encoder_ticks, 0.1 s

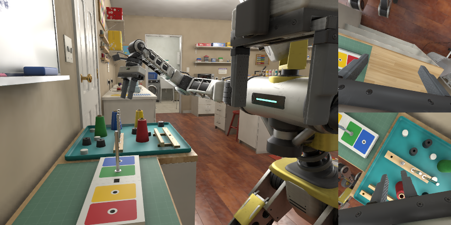R joints 94 76 -60 89 -81 105 -20, 432 -425 217, 27 21 -94, 61 -80 0, 28. L joints 138 57 -101 108 125 -110 55, 340 253 269, 0 0 -100, 0 100 0, 110. Torso joints 225. Base. Camera 535 459 304, -30 -94 -18, -95 31 0
3113,2910,1369,3064,1124,3247,1822,28,3623,2694,899,3272,3469,796,2669,110,225,0,0,2048

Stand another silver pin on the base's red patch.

3095,2889,1356,3038,1104,3238,1790,28,3623,2694,899,3272,3469,796,2669,110,225,0,0,2048
